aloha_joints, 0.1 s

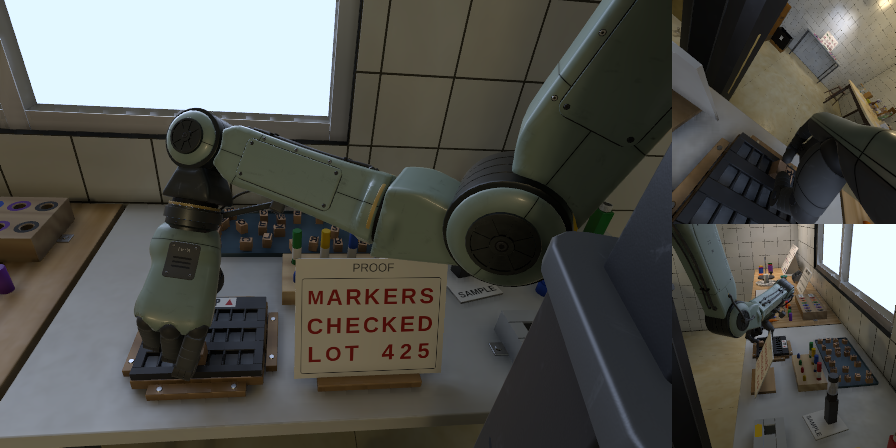R joints -77 9 85 34 -102 -114, 68 421 42, 3 14 -99, -97 -23 -6, 7, tips 22 37 129, 24 72 131, 8 53 76, -13 51 68. Torso joints 730. Base. Camera -239 199 470, 83 14 -54, 22 -97 8
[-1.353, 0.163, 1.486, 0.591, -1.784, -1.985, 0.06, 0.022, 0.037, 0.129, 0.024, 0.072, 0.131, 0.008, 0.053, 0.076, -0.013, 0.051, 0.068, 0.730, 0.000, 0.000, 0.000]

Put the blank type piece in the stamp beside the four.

[-1.352, 0.163, 1.477, 0.589, -1.777, -1.990, 0.00, 0.023, 0.045, 0.126, 0.025, 0.065, 0.127, 0.008, 0.054, 0.076, -0.013, 0.051, 0.068, 0.730, 0.000, 0.000, 0.000]
